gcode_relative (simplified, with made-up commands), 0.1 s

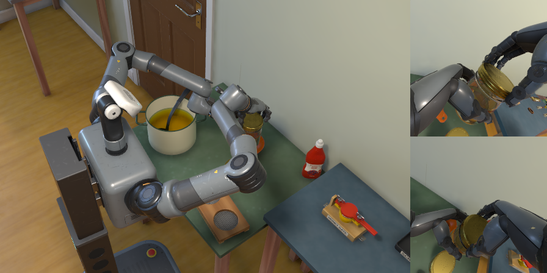R 567 16 352, 0 3 -100, 99 12 1, 83, tips 15 0 124, 28 99 125, 6 100 125, -17 95 121. L 569 23 284, 12 -93 -36, -99 -15 5, 88, tips 16 4 123, 29 -103 124, 6 -98 125, -17 -97 121. Base. Camera -177 -966 1644, 32 57 -75, 88 -48 1

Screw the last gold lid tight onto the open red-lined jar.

T1 G91 G1 X0.6 Y0.1 Z-0.2 A0.0 B0.1 C-10.7 S68.0
T2 G91 G1 X0.0 Y0.0 Z0.0 A0.0 B0.0 C0.0 S72.1
